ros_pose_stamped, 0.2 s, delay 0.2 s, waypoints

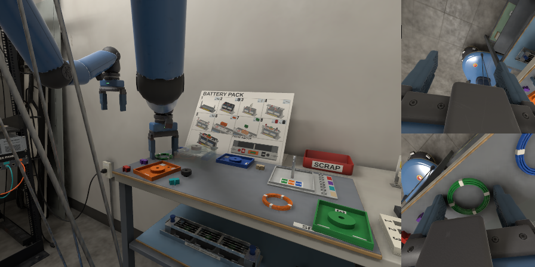R 483 3 23, 0 0 -100, 78 -62 0, 79. L 569 307 177, 0 0 -100, 0 -100 0, 94. Base. Camera -188 -376 261, 93 32 -20, 33 -94 3
right_pose: {position: {x: 0.4827, y: 0.0035, z: 0.0233}, orientation: {x: 0.900, y: 0.436, z: -0.001, w: 0.001}}
right_gripper: {position: 0.0790}
left_pose: {position: {x: 0.5690, y: 0.3075, z: 0.1773}, orientation: {x: -1.000, y: 0.000, z: 0.000, w: 0.000}}
left_gripper: {position: 0.0940}
base: {forward: 0.0000, left: 0.0000, turn_left: 0.000}

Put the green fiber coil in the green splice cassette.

right_pose: {position: {x: 0.4825, y: 0.0034, z: 0.0237}, orientation: {x: 0.902, y: 0.432, z: -0.002, w: 0.002}}
right_gripper: {position: 0.0640}
left_pose: {position: {x: 0.5689, y: 0.3075, z: 0.1773}, orientation: {x: -1.000, y: 0.000, z: 0.000, w: 0.000}}
base: {forward: 0.0001, left: -0.0003, turn_left: 0.000}
